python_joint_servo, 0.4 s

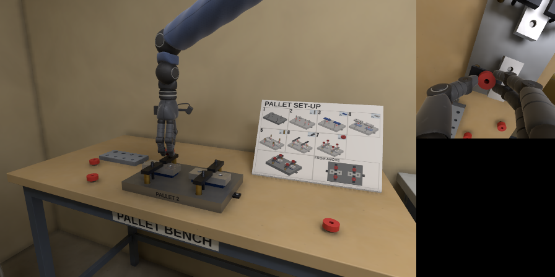R joints 94 51 -116 113 -68 -6 -30, 662 -319 964, 0 0 -100, -100 1 0, 27, tips 0 -26 176, 15 25 178, -15 24 177. Torso joints 871. Base. Camera -187 -543 1239, 96 10 -26, 10 -99 1
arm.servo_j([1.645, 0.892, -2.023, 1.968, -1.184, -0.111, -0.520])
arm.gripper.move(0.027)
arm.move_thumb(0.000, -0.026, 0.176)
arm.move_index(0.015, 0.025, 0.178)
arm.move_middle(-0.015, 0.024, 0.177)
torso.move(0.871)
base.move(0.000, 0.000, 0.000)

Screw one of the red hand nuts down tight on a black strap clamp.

arm.servo_j([1.609, 0.903, -1.973, 1.967, -1.214, -0.125, 0.268])
arm.gripper.move(0.013)
arm.move_thumb(0.000, -0.010, 0.171)
arm.move_index(0.015, 0.014, 0.175)
arm.move_middle(-0.015, 0.014, 0.174)
torso.move(0.873)
